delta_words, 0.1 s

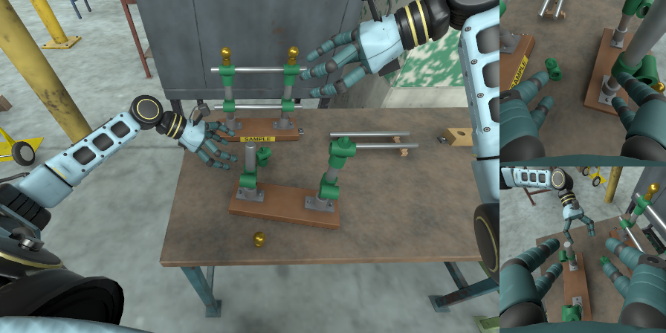R 120 209 411, -76 60 24, 30 0 95, 55, tips 19 -35 131, 19 36 131, -19 35 131, -19 -35 131. L -59 450 460, 81 59 7, 10 -1 -99, 81, tips 18 49 131, 19 -49 131, -19 -48 131, -19 48 131. Base. Camera 608, 0 75 66, 100 0 0

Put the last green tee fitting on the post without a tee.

R right 0 close 1t500500500i500500500m500501501r500500500 L right 21 down 37 away 43 ccw 12 tipleft 2 close 1t500500500i500500500m500499500r500500500 B500500500
